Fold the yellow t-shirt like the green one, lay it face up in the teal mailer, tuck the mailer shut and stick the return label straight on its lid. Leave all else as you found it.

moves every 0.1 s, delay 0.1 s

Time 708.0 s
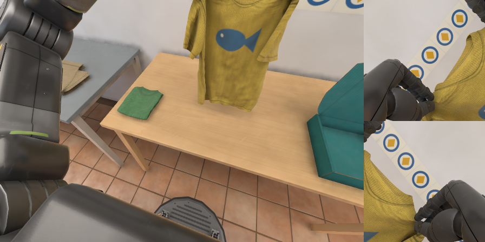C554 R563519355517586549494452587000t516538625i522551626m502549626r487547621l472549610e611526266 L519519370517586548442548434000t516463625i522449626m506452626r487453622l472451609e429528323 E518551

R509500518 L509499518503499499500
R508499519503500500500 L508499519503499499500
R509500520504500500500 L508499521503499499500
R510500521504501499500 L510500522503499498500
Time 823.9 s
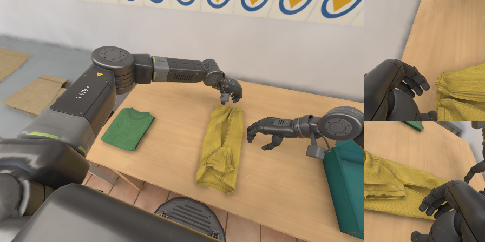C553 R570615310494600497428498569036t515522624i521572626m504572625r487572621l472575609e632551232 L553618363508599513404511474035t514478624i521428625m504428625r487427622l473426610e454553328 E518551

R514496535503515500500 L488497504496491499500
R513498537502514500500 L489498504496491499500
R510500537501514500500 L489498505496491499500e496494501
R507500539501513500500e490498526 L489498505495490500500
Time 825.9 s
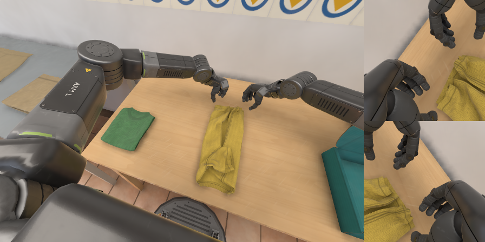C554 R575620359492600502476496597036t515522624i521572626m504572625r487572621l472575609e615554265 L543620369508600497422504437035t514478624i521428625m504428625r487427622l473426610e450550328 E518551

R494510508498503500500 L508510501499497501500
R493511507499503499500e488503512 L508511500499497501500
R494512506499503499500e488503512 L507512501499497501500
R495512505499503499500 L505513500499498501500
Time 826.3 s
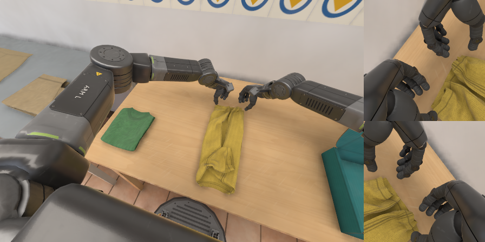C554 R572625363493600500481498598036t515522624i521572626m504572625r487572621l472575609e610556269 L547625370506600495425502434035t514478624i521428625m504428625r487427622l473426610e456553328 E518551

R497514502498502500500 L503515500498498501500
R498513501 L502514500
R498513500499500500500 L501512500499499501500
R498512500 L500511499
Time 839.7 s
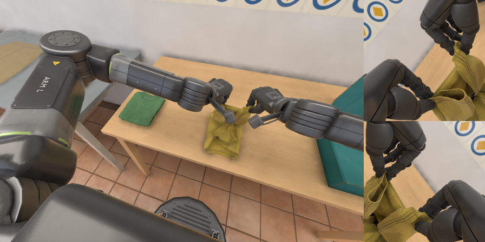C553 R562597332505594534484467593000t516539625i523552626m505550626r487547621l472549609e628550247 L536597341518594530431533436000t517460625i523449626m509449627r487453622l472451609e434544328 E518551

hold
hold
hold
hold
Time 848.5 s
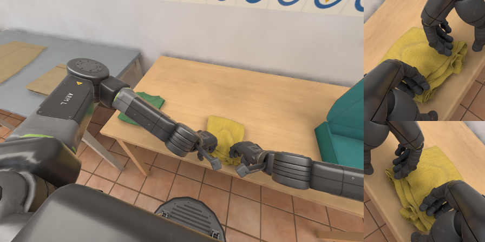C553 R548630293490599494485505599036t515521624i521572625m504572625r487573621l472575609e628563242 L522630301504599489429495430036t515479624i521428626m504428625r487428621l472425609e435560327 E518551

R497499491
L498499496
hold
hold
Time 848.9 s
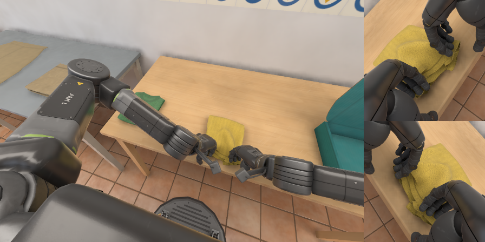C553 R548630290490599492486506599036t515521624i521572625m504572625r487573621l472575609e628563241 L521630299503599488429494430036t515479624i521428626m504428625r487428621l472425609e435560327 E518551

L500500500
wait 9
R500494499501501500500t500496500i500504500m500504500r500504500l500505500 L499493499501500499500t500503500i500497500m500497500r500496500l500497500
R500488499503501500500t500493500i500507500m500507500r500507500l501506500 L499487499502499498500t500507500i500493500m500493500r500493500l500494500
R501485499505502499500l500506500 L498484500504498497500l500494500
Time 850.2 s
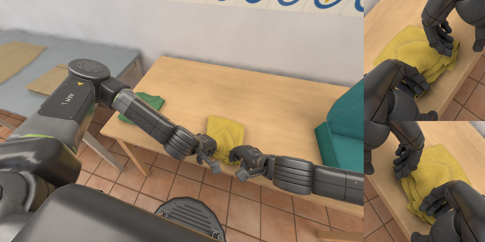C553 R548628290490599493486505599041t515519624i521575625m504575625r487575621l472577609e629562240 L521628299504599489429495430039t515480624i521426626m504426625r487425621l472423609e435560327 E518551

R501485498505502499500l500503500 L499485500504497497500
R501487501506502499500 L500487503506497497500
R502490505507502499500 L501490506506498497500r500499500
R503493509507501498500 L503493511507499497500
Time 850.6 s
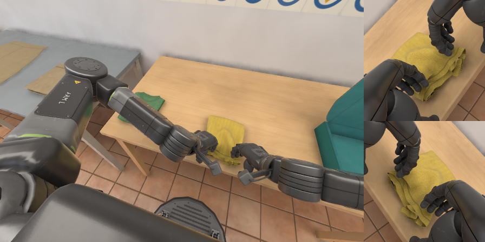C553 R549623291491600502489497599050t515514624i521579625m504579625r487580621l472582609e630562239 L521623301509600496431503427050t515485624i521421626m504421625r487421621l472419609e435559327 E518551

R505495513507501498500 L504495515506500497500e499496500
R505497515506501499500 L505497516506500497500e500496500
R505498514505501499500 L504498515505499498500
R503498508 L503499509
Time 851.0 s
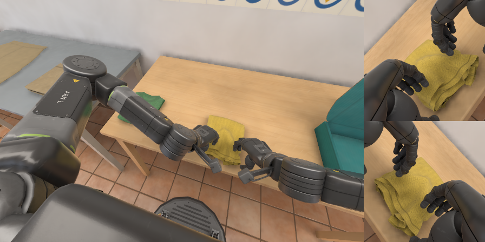C553 R551621297493599511490489599050t515514624i521579625m504579625r487580621l472582609e630562238 L523621307513599505432512428050t515486624i521421626m504421625r487420621l472419609e435558327 E518551

hold
R499499500501500500500
R499499500
hold
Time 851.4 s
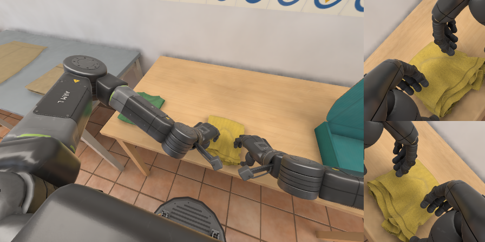C553 R552621298494599513491486599050t515514624i521579625m504579625r487580621l472582609e630563238 L524621309513599506433513427050t515486624i521421626m504421625r487420621l472419609e435558327 E518551

L499500499
R500504500e500499501 L499504499
R500509500 L499509500
R499513500 L499513501
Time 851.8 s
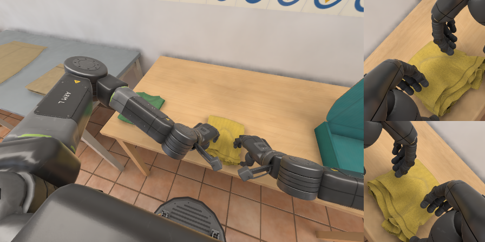C553 R552623299494599513491486599050t515514624i521579625m504579625r487580621l472582609e629563239 L524623309513599506433513427050t515486624i521421626m504421625r487420621l472419609e435559327 E518551

R499516500 L499516500
R499517500 L499517500500500499500
R500516501 L500516500
R500514501 L499514500
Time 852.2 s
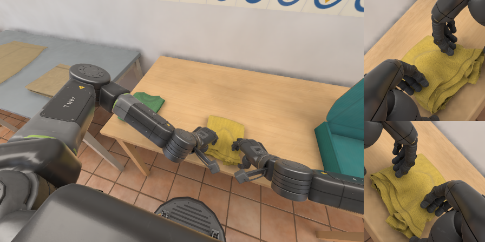C553 R552630299494599513491486599050t515514624i521579625m504579625r487580621l472582609e629567239 L524630309514599506433514427050t515486624i521421626m504421625r487420621l472419609e434565326 E518551

R500512500 L499512500e502505499
Le502502500
R499502499
hold
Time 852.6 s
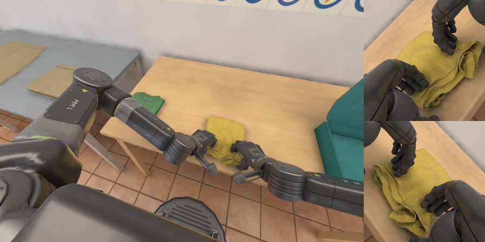C553 R552634299494599513491486599050t515514624i521579625m504579625r487580621l472582609e628569238 L524634309514599506433514427050t515486624i521421626m504421625r487420621l472419609e434566326 E518551

L500499500m501500500
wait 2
L499500499
R499501500 L499501499
R499502500 L499502500
R499502500
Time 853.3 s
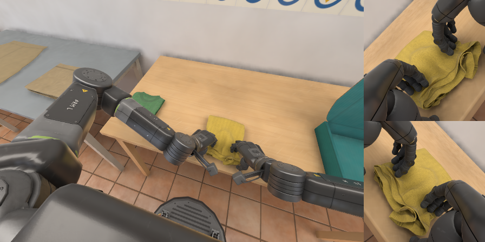C553 R552634299494599513491486599050t515514624i521579625m504579625r487580621l472582609e628570239 L524634309514599506433514427050t515486624i521421626m505421625r487420621l472419609e434566326 E518551

R500501500 L500501500m499500500
R500501500
R500502500
L500501499
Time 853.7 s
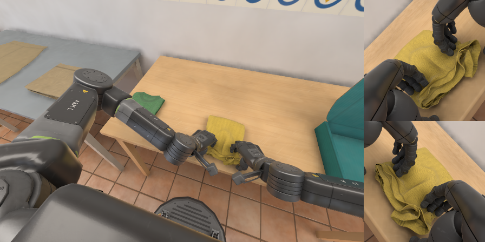C553 R552635299494599513491486599050t515514624i521579625m504579625r487580621l472582609e628570239 L524634309514599506433514427050t515486624i521421626m504421625r487420621l472419609e435567326 E518551

hold
R499501500 L499501500
L499501500
Rm501501500
Lm501500500
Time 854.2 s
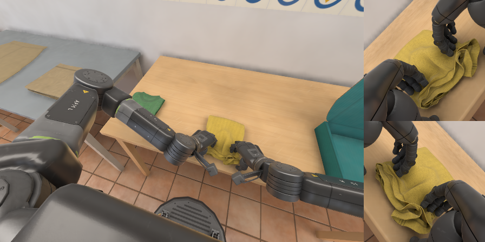C553 R552635300494599513491486599050t514514624i521579625m504579625r487580621l472582609e628570239 L524635309514599507433514427050t515486624i521421626m504421625r487420621l472419609e435567326 E518551

Rt501500501
Ri501500500
hold
Lm500500501
Rm499500500
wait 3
Rt502500499i499500500
hold
hold
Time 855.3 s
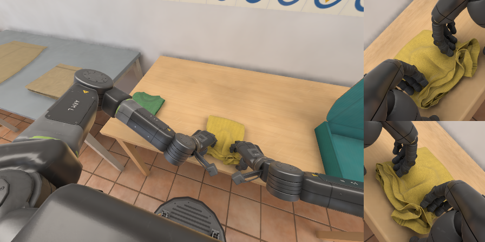C553 R552635299494599513491486599050t515514624i521579625m504580625r487580621l472582609e628570239 L524635309514599507433514427050t515486624i521421626m504421625r487420621l472419609e435567326 E518551

Ri500500501
hold
hold
Rt501500501
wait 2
Ri500500499m501499500
Rt500499500 Lm499499500
Ri500501499
Rm500500501
hold
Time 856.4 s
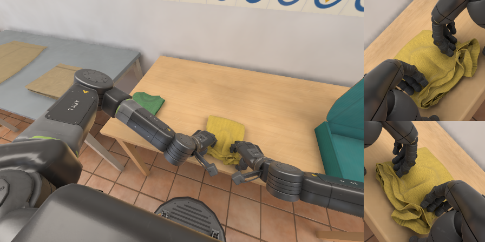C553 R552635300494599513491486599050t515514624i521580625m504579626r487580621l472582609e628570239 L524635309514599507433514427050t515486624i521421626m504421625r487420621l472419609e435567326 E518551

hold
Lm501500501
hold
Rm500500499
Ri501500501
Rm499501500
Rm499501500
hold
Rt499499500
Ri500499500
hold
Lm500499500
Ri499500499
Rm501500500
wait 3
Ri500500501m500500501
Lm499500500
hold
hold
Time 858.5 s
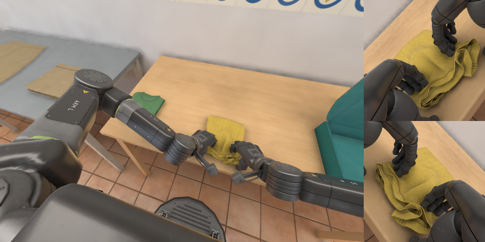C553 R552635300494599513491486599050t515514624i521579626m504579626r487580621l472582609e628570239 L524635309514599507433514427050t515486624i521421626m504421625r487420621l472419609e435567326 E518551

hold
Lm501500501
Rt500501500i500497500m500497500r500498500l500497500 Lt500498500i500503500m501502501r500502500l500503500
R500502501499499500500t500505500i500494500m500494500r500495500l500494500 L500501501t500495500i500505500m500505500r500505500l500506500
R500501502i500494500 L501501502t500495500i500506500m500505500
R500501503498500501500i500494500m500494500r500495500l500494500 L501501502499500501500t500495500i500506500m500505500r500505500l500506500
R500501503t500504500i500493500m500494500r500495500l500494500 L501501502498500501500t500496500i500506500m500505500r500505500l500506500
R500501502498500501500t500504500i500493500m500494500r500495500l500495500 L501501502t500496500i500507500m500505500r500505500l500505500
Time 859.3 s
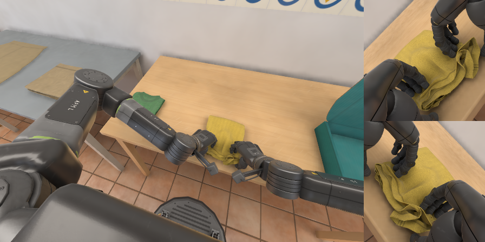C553 R552635301493599511490488599039t515519624i521573626m504573626r487574621l472574609e628569239 L525635310513599506433514427039t515480624i521427626m504425625r487426621l472426609e435567326 E518551

R500502502498500500500t500504500i500492499m500494499r500496500l500495500 L500501502498500501500t500496500i500507499m500505500r500505500l500505500
R500502502498500500500t500504500i500492499m500494499r500496500l500495500 L500501502t500496500i500507499m500504500r500505500l500505500
R501502502t500505500i500492499m500495500r500496500l500495500 L501502502t500496500i500506500m500504501r500505500l500505500
R501502502t500505500m500496500r500496500l500495500 L501502502t500495500i500505500m500504501r500505500l500505500
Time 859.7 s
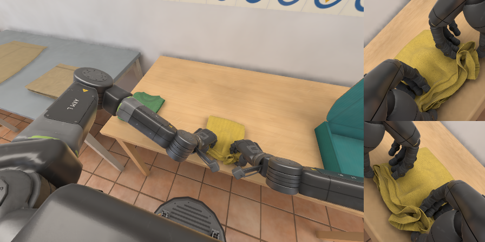C553 R552635302492599510490489599027t515524624i521566626m504566625r487568621l472567609e628569240 L526635311513599505433512427028t515475624i521435625m504430625r487433621l472433609e435566326 E518551

R500502501t500505500i500494500m500496500r500496500l500495500 L500501502t500495500i500505500m500504501r500505500l500505500
R500502501t500505500i500494500m500496500r500496500l500495500 L500502502t500495500i500506500m500504501r500505500l500505500
R501502502t500505500i500494500m500496501r500496500l501495500 L500502502t500495500i500506500m500505500r500505500l501505500
R501502502t499505499i500492499m500496500r500496500l501495500 L500502502t500495500i500507500m500505500r500505500l501505500
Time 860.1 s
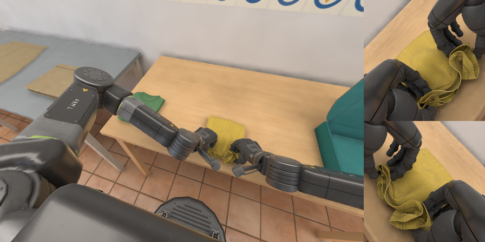C553 R552635303492599510490489599018t516529625i521561626m504562625r487563621l472561609e627569241 L526634312513599505433512427018t515471625i521440626m504435625r487438622l472439609e436566326 E518551

R501503502499501500500t499506500i500492499m500495500r500496500l500495500 L500502502t499494499i499507499m500505500r500505500l500505500
R501503502t500506500i500492499m499495500r500496500l500495500 L500502503t499493499i499508499m500504500r500505500l500505500
R501502502t500506500i499492499m499496500r500496500l500495500 L500502503i500508498m500504500r500505500l500505500
R501502502t500508499i499498499m500495500r500496500l500495500 L500502503t500494500i500508498m500504501r500505500l500505500
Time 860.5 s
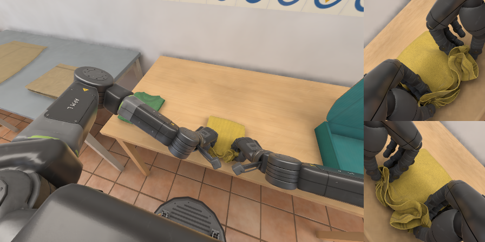C553 R552635304492599510490489599008t515533625i522555626m504556625r487557621l472554609e627568242 L527634313513599504432512427008t515467625i521446626m504441625r487445622l472446609e436565326 E518551

R501502503t500508499i499499499m500495500r500495500l500496500 L500502503t500498499i500504499m500504500r500505500l500504500
R501502503t500508499i500500499m500495500r500495500 L500502503m500505500r500505500
R501502503t500503499m500494500r500495500 L500502503m500505500r500504500
Rt500506498i500499499m500498499r500495500 L500502503i499502499
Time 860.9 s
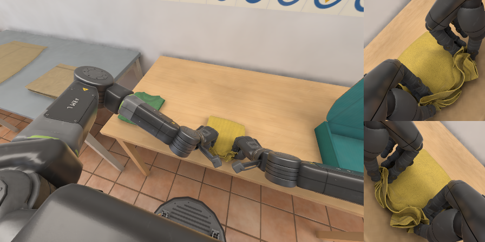C553 R552635305492599510490490599001t515535626i521551626m504552626r487552621l472550609e627568242 L528634314513599504432512427007t515469625i522449626m504446625r487452622l472451609e436565327 E518551

Rt501518495i499491497m501497498 Lm500504500
Rt503530489i499486494m501495496 Lm500505500
Rt504537483i498482492m501491496
Lt500491498i500502499m500500499
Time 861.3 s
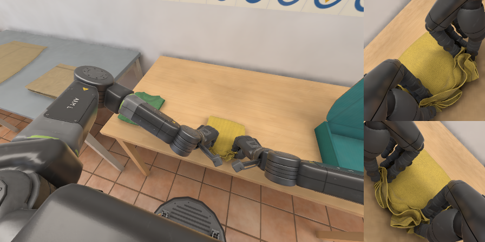C553 R552635306492599509490490599000t514536626i519550625m504551625r487548621l472549609e627568243 L528634314513599504432512427005t515471625i521451625m504450625r487453622l472451609e436565327 E518551

Ri500481491 Lt502479494i499509497m500503498
Rt504536483m500491495 Lt503468488i499514494m500506497
Lt504464485i498517492m500507497
Lm501507496
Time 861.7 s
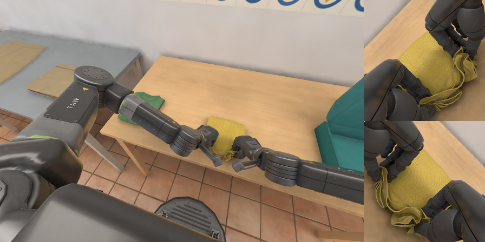C553 R552635306492599510490490599000t515538625i521551626m504551625r487547621l472549609e627568243 L528634314513599504432512427003t514468625i519451625m504450625r487453622l472451609e436565327 E518551

hold
Lt504465485i498519491m501508496
Li497519491
R501499501 L499499501
R501495501 L499495502m500509496
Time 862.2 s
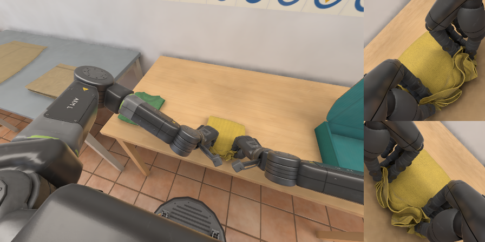C553 R552635306492599509490490599000t515538625i521551626m503550625r487547621l472549609e627568243 L528634314513599504432512427002t515467625i521450625m505450625r487453622l472451609e436565327 E518551

R502491502 L499491503
R501487503i498479490 L500487503
R501485502501500499500 L500485502
R501484502 L500484502
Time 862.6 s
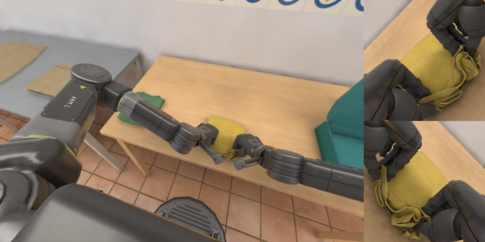C553 R553631306492599509491490599000t515540625i522552626m503550625r487547621l472549609e627566242 L527630315512599504433511427002t515467625i521450625m504450625r487453622l472451609e435562327 E518551

R501484502501500500500 L499485502
R501484502501500500500 L500485502e500489501
R501486501 L499487502e500489501
R501488502 L499488501e499490501
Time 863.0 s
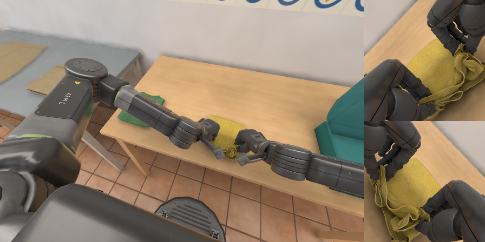C553 R553625307493599511490489599000t515540625i522552626m503550625r487547621l472549609e628562242 L528624316512599504433512427002t515467625i521450625m504450625r487453622l472451609e435558327 E518551

R500493501 L499493501
R500496500
L499499500
hold
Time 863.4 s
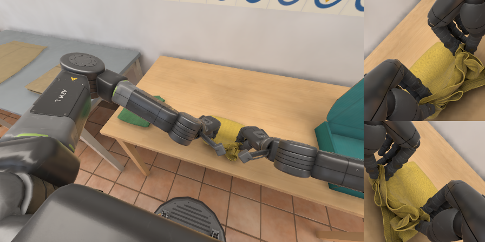C553 R554622308493599511491489599000t515540625i522552626m503550625r487547621l472549609e629561242 L527622317512599504433511427002t515467625i521450625m504450625r487453622l472451609e434556327 E518551

hold
hold
R498502499503501499500
R498505498505502499500
R497508496507502499500
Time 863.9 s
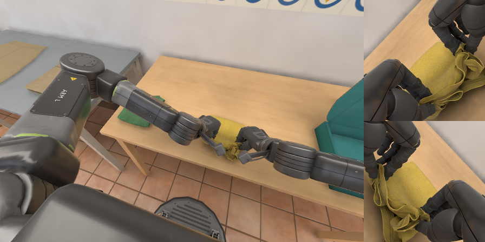C553 R553623308494599514492485599000t515540625i522552626m503550625r487547621l472549609e628563241 L527622317512599504433511427002t515467625i521450625m504450625r487453622l472451609e434556327 E518551

R497509495508502500500
R497511495508502500500e498515495
R497510496508503499500
R497508496507502499500
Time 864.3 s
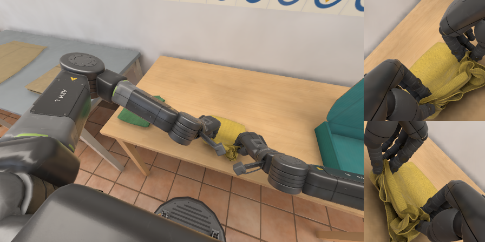C553 R553628307495597525495474597000t515540625i522552626m503550625r487547621l472549609e627570240 L527622317512599504433511427002t515467625i521450625m504450625r487453622l472451609e434556327 E518551

R497507496506502500500
hold
R499501499
hold
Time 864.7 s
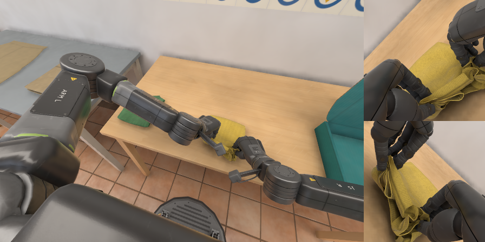C553 R552630306495595531497469595000t515540625i522552626m503550625r487547621l472549609e627573238 L527622317512599504433511427002t515467625i521450625m504450625r487453622l472451609e434556327 E518551

hold
R499499499501500499500t504532484i497480490
R498500497t502519491i498491496m501502499r499508502l498507502
R497500496502500500500t501493499i499511501m501513501r499520502l497520502
R497500496502501500500t501475500i500524500m500524501r499526501l500527500
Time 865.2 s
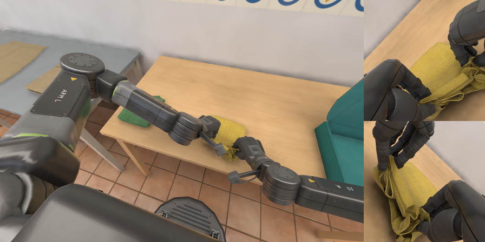C553 R552630306496595532496468595000t514541624i521553626m503552625r487552623l471554611e627574238 L527622317512599504433511427002t515467625i521450625m504450625r487453622l472451609e434556327 E518551

R497500496502501500500t501470501i499524500m500527501r500524499l502524498
R497501495502500500500t500479501i500515499m500518500r502513498
R497501495502500500500t500492500i500508499r502507499l501506499
R497501495502501499500m500501499
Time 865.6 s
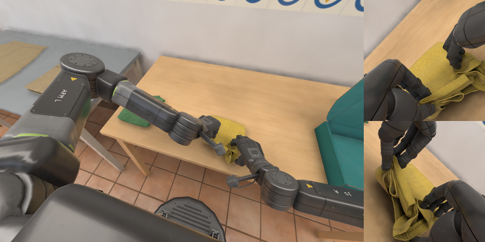C553 R551630304496594535497465594051t515513625i521578626m504581626r488579622l472582609e626576237 L527622317512599504433511427002t515467625i521450625m504450625r487453622l472451609e434556327 E518551

R496500495503501499500
R496501495
R497501494503501500500
R497501495503501500500
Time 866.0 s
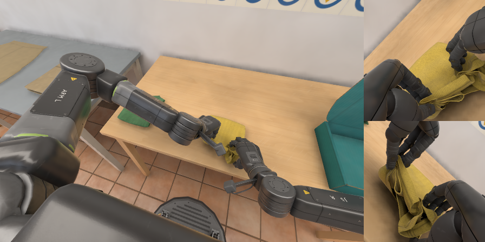C553 R550631302498592538498462592053t515513625i521581626m504580625r488581622l472582609e625579237 L527622317512599504433511427002t515467625i521450625m504450625r487453622l472451609e434556327 E518551

R496501495
R496500495502500500500
R497500495503501499500
R497501495503501499500
